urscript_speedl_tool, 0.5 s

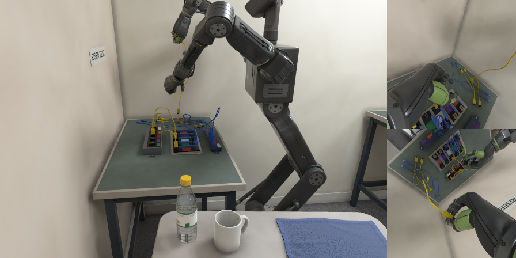R -89 38 1487, -47 51 72, -12 77 -62, 7, tips 15 36 125, 23 59 125, 6 58 126, -10 43 56, -22 42 51. L -78 272 1291, 30 67 68, 94 -6 -35, 15, tips 15 -26 124, 15 -68 125, 7 -43 74, -10 -40 66, -22 -39 60. Base. Camera 553, 0 35 94, 100 1 0

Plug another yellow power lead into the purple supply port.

speedl(in_tool([-0.001, 0.011, -0.018, -0.01, -0.02, -0.02]), a=5) # right
rq_move(255) # right
set_thumb([0.000, 0.000, 0.000]) # right
set_index([0.002, 0.002, 0.001]) # right
set_middle([0.000, 0.000, 0.000]) # right
set_ring([0.000, 0.000, 0.000]) # right
set_little([0.000, 0.000, 0.000]) # right
speedl(in_tool([0.000, 0.000, 0.000, 0.00, 0.00, 0.00]), a=5) # left
rq_move(215) # left
set_thumb([0.000, 0.000, 0.000]) # left
set_index([0.000, 0.000, 0.000]) # left
set_middle([0.000, 0.000, 0.000]) # left
set_ring([0.000, 0.000, 0.000]) # left
set_little([0.000, 0.000, 0.000]) # left
set_base([0.011, -0.010, -0.030])
